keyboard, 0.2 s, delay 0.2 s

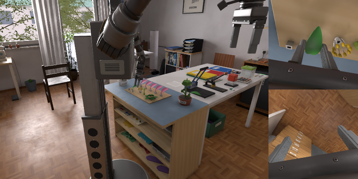R 368 91 594, 0 100 0, 5 0 100, 110. L 10 617 1616, -21 97 -15, 58 -1 -82, 35. Base. Camera 681, -1 38 93, 100 2 0

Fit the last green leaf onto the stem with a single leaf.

L> r23 x4
